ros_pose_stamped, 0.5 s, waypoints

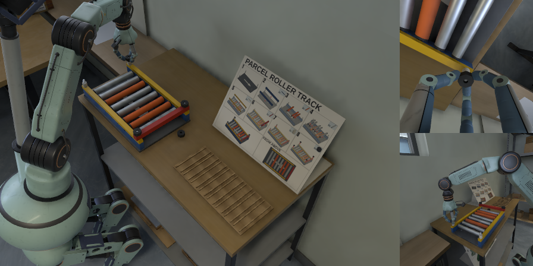R 377 401 95, -1 -1 -100, -28 96 -1, 22, tips 0 -21 146, 16 10 146, -14 9 146. Base. Camera 83 -930 1108, 28 60 -75, 90 -43 0
pose: {position: {x: 0.3772, y: 0.4008, z: 0.0954}, orientation: {x: 0.142, y: -0.990, z: 0.003, w: 0.003}}
gripper: {position: 0.0221}
thumb: {thumb_x: 0.0000, thumb_y: -0.0211, thumb_z: 0.1462}
index: {index_x: 0.0159, index_y: 0.0103, index_z: 0.1464}
middle: {middle_x: -0.0143, middle_y: 0.0094, middle_z: 0.1457}
base: {forward: 0.0000, left: 0.0000, turn_left: 0.000}

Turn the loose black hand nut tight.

pose: {position: {x: 0.3775, y: 0.3979, z: 0.0963}, orientation: {x: -0.437, y: -0.899, z: 0.001, w: 0.005}}
gripper: {position: 0.0072}
thumb: {thumb_x: 0.0000, thumb_y: -0.0051, thumb_z: 0.1386}
index: {index_x: -0.0011, index_y: -0.0026, index_z: 0.1364}
middle: {middle_x: 0.0012, middle_y: -0.0023, middle_z: 0.1353}
base: {forward: 0.0000, left: -0.0001, turn_left: 0.000}
